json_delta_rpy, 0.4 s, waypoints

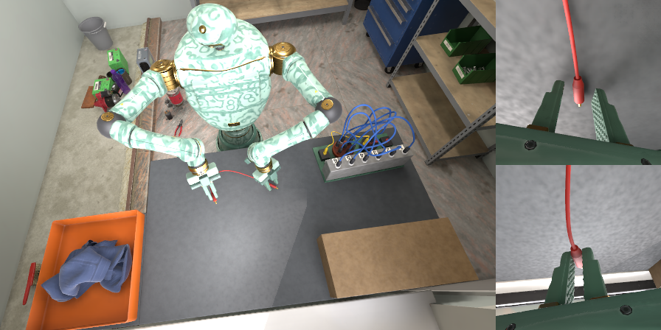R 558 -105 149, 50 16 -85, -30 95 1, 11. L 494 136 18, 27 21 -94, -60 80 0, 33. Base. Camera 900 53 1028, -46 -1 -89, 12 99 -7

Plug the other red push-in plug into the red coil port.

{"right": {"grip": 0.00}, "left": {"position": {"x": 0.4, "y": -0.3, "z": -4.0}}, "base": {"forward": 0.0, "left": -0.1, "turn_left": 0.0}}
